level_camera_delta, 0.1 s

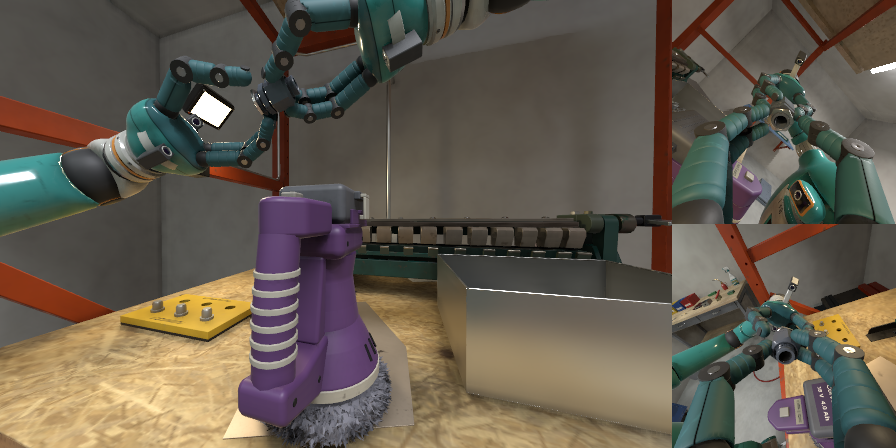R -54 -148 252, -91 35 21, 32 29 90, 19, tips 0 -19 145, 12 15 146, -12 19 146. L -94 -132 257, 93 -32 -18, -35 -65 -67, 32, tips 0 25 146, 12 -24 147, -12 -24 147. Base. Camera 1105, 0 1 100, 100 0 0

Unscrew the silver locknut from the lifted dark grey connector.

R500500500479508504485t500524489i500484494m500474488 L500500500521492496491t500494500i500506500m500505500 B500500500
